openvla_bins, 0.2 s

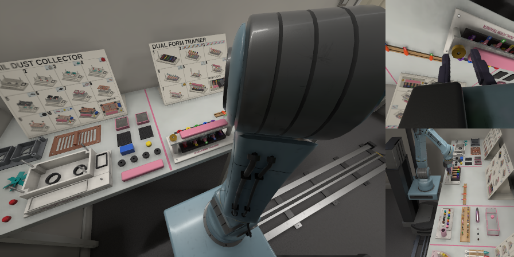R 168 -63 554, 1 66 75, -61 60 -52, 36. Base. Camera 502, 0 -66 -75

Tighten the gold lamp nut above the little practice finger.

123 126 130 128 72 65 128 128 128 128
